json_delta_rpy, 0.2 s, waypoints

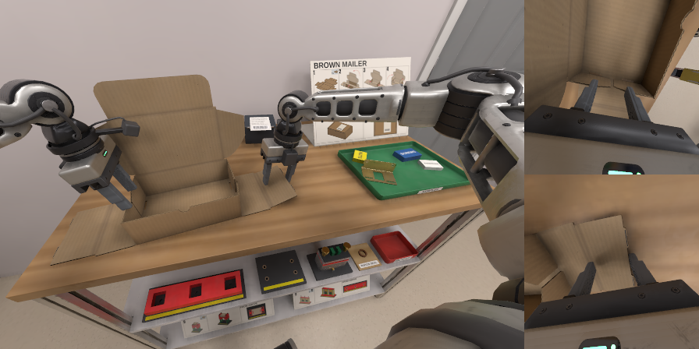R 478 -227 875, 1 14 -99, -7 -99 -14, 60. L 500 135 932, 1 -14 -99, -100 7 -2, 49. Base. Head -22 40. Camera 117 -33 1234, 71 -29 -64, -38 -93 0

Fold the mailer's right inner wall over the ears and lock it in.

{"right": {"position": {"x": 2.1, "y": 16.1, "z": 22.4}, "rotation": {"roll": 0.5, "pitch": 0.3, "yaw": 0.0}, "grip": 0.54}, "left": {"position": {"x": -0.3, "y": 0.8, "z": -12.6}, "rotation": {"roll": 0.4, "pitch": 0.9, "yaw": 0.5}, "grip": 0.46}, "base": {"forward": 0.1, "left": -0.1, "turn_left": 0.0}, "head": {"pan": 0.1, "tilt": 0.0}}
